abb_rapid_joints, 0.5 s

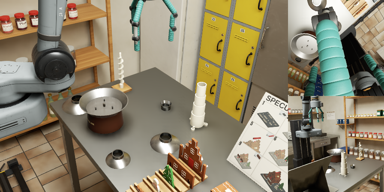R joints 32 -20 3 89 -34 106 -46, 471 -141 1368, 0 0 -100, 0 -100 0, 128. Torso joints 976. Base. Camera -31 -846 1748, 47 68 -56, 82 -57 1
MoveAbsJ [32.4,-20.3,3.1,89.4,-33.6,105.9,-45.6], vmax, fine, tool0;
g_MoveTo 128.0;
Set_torso [976.4];
Set_base [0.0,0.0,0.0];

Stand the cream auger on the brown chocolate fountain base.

MoveAbsJ [32.9,-20.2,3.3,89.2,-33.4,105.9,-46.2], vmax, fine, tool0;
Set_base [-1.1,52.2,0.0];
